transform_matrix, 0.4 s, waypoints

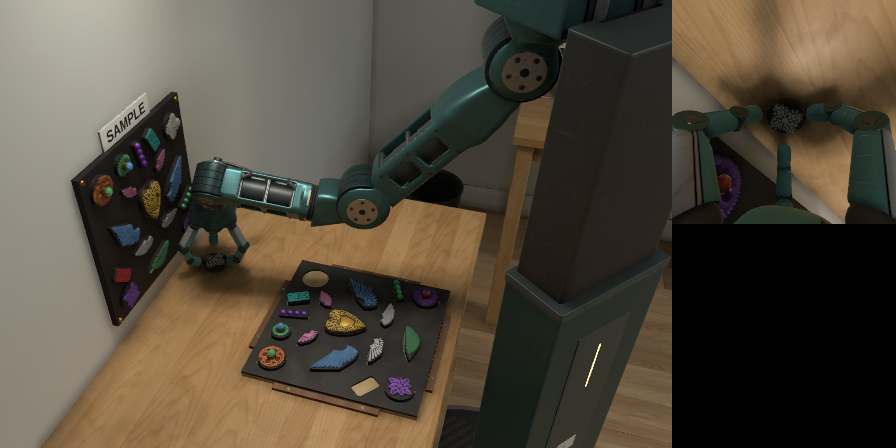R 461 369 27, 8 7 -99, -91 40 -4, 58, tips 0 -37 145, 33 19 145, -33 19 145. Base. Camera -556 720 906, 67 -42 -61, -54 -84 0
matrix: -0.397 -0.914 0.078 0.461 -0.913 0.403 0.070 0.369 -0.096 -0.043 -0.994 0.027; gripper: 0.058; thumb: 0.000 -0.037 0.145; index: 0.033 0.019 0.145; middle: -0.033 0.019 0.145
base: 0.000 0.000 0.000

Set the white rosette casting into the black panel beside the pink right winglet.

matrix: -0.397 -0.915 0.078 0.462 -0.913 0.402 0.070 0.370 -0.096 -0.043 -0.994 0.009; gripper: 0.054; thumb: 0.000 -0.037 0.143; index: 0.032 0.018 0.144; middle: -0.032 0.018 0.144
